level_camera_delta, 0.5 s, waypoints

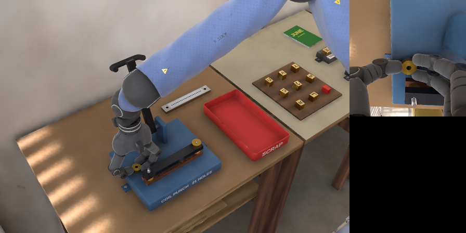R -121 932 715, 1 100 -1, 81 0 58, 15, tips 0 -20 158, 15 17 160, -15 18 160. Camera 1779, -1 71 71, 100 1 0

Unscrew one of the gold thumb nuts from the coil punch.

R500506500500500500508t500495500i500505500m500505500
